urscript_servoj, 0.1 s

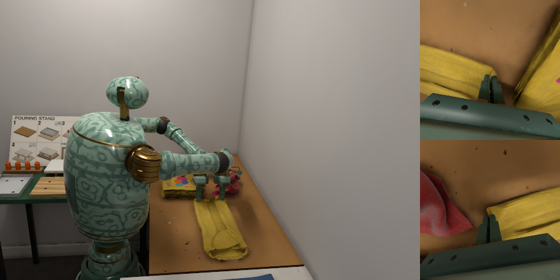R joints 92 4 -106 59 -120 98 45, 554 -62 41, -6 -16 -98, -33 -93 17, 3. L joints 92 13 -106 91 110 -74 78, 440 -21 42, -8 -18 -98, 34 92 -20, 4. Torso joints 301. Base. Camera -349 -1237 878, 53 78 -34, 84 -54 7
servoj([1.5995, 0.0727, -1.8517, 1.0239, -2.0977, 1.7152, 0.7875]) # right
rq_move(248) # right
servoj([1.6082, 0.2196, -1.8532, 1.5920, 1.9268, -1.2989, 1.3683]) # left
rq_move(246) # left
set_torso([0.301])
set_base([0.000, 0.000, 0.0000])

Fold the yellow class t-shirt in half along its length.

servoj([1.6102, 0.0908, -1.8504, 1.0563, -2.0979, 1.7199, 0.7977]) # right
rq_move(254) # right
servoj([1.6157, 0.2141, -1.8521, 1.5982, 1.9317, -1.3020, 1.3803]) # left
rq_move(243) # left
set_base([0.000, 0.000, -0.0002])
